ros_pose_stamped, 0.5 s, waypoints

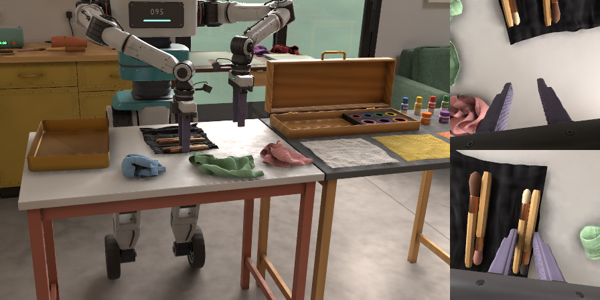R 489 35 17, 0 0 -100, 100 7 0, 29. L 475 229 92, 0 0 -100, -100 -1 0, 45. Base. Camera 2111 -300 618, -90 27 -35, 27 96 3
right_pose: {position: {x: 0.4887, y: 0.0345, z: 0.0169}, orientation: {x: -0.681, y: -0.732, z: 0.001, w: 0.002}}
right_gripper: {position: 0.0293}
left_pose: {position: {x: 0.4748, y: 0.2294, z: 0.0921}, orientation: {x: -0.711, y: 0.703, z: 0.002, w: 0.000}}
left_gripper: {position: 0.0449}
base: {forward: 0.0000, left: 0.0000, turn_left: 0.000}

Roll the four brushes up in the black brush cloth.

right_pose: {position: {x: 0.4875, y: 0.0346, z: 0.0304}, orientation: {x: -0.681, y: -0.732, z: 0.001, w: 0.002}}
right_gripper: {position: 0.0254}
